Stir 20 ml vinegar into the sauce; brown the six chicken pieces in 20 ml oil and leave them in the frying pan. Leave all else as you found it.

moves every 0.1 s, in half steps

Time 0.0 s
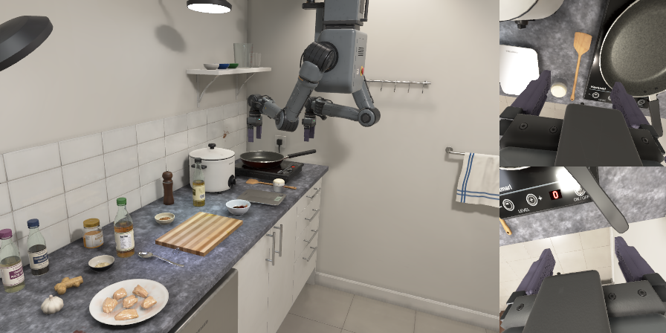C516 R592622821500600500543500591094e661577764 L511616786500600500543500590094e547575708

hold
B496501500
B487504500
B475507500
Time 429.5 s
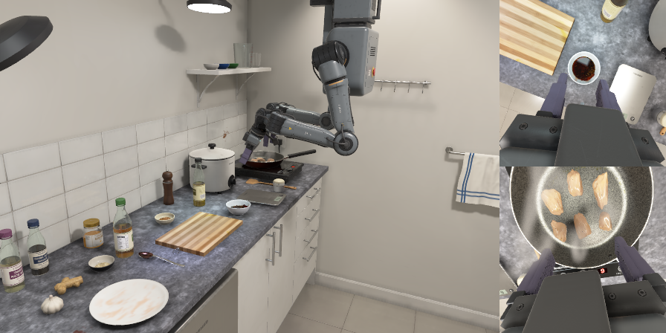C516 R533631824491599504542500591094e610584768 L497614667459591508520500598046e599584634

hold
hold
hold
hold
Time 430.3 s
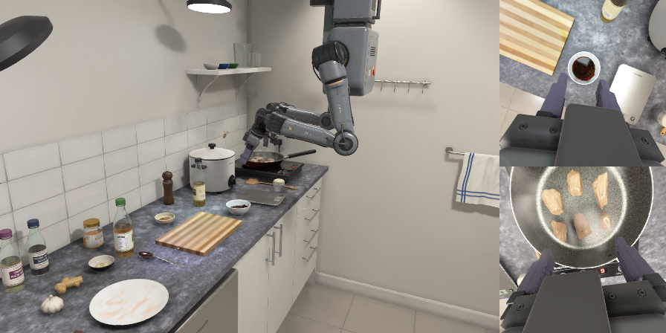C516 R533631824491599504542500591094e610584768 L497614667459591508520500598046e599584634

hold
hold
hold
hold
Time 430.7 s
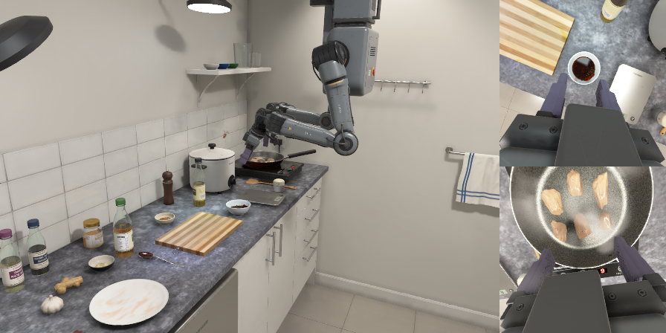C516 R533631824491599504542500591094e610584768 L497614667459591508520500598046e599584634

hold
hold
hold
hold
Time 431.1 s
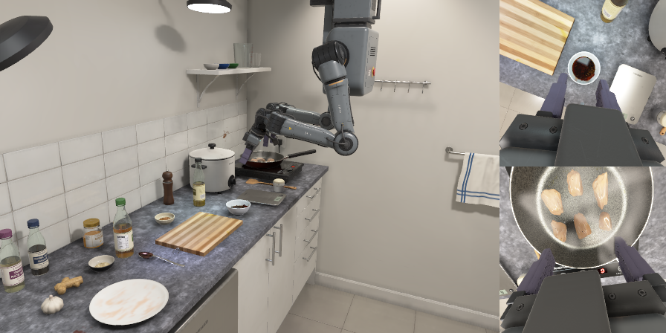C516 R533631824491599504542500591094e610584768 L497614667459591508520500598046e599584634

hold
hold
hold
hold
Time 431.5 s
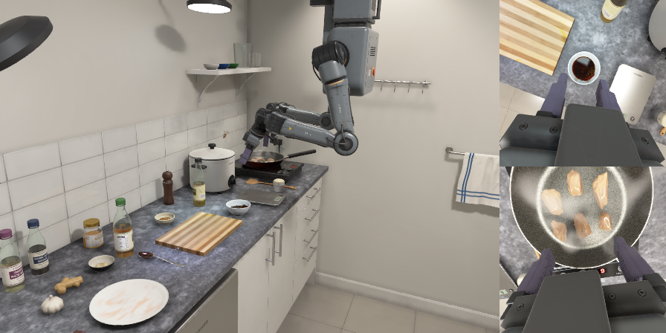C516 R533631824491599504542500591094e610584768 L497614667459591508520500598046e599584634

hold
hold
hold
hold
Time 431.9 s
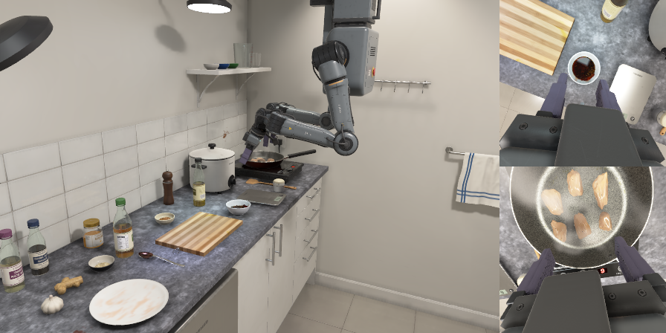C516 R533631824491599504542500591094e610584768 L497614667459591508520500598046e599584634

hold
hold
hold
hold
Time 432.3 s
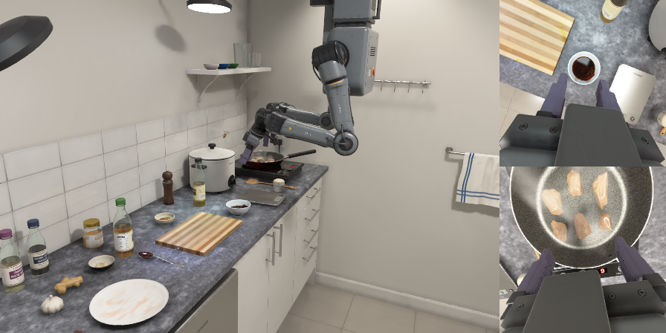C516 R533631824491599504542500591094e610584768 L497614667459591508520500598046e599584634

hold
hold
hold
hold
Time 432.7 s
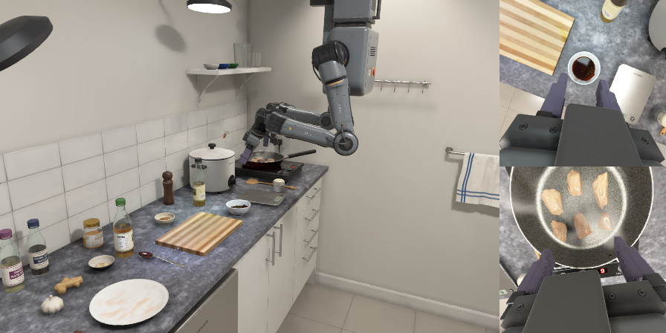C516 R533631824491599504542500591094e610584768 L497614667459591508520500598046e599584634

hold
hold
hold
hold
